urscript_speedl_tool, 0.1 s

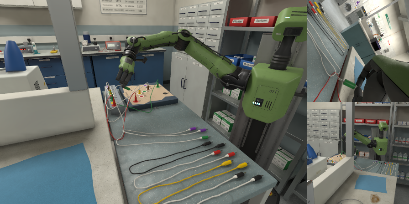R -139 249 635, -41 87 -27, 24 -19 -95, 0, tips 17 37 107, 20 52 108, 7 44 65, -10 42 58. Base. Camera 411, 0 45 89, 100 -1 0

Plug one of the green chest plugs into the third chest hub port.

speedl(in_tool([0.000, 0.000, 0.000, 0.00, 0.00, 0.00]), a=5)
rq_move(255)
set_thumb([0.000, 0.011, -0.010])
set_index([0.006, -0.011, -0.010])
set_middle([0.001, 0.010, -0.014])
set_ring([0.000, 0.000, 0.000])
set_base([0.000, 0.000, 0.00])
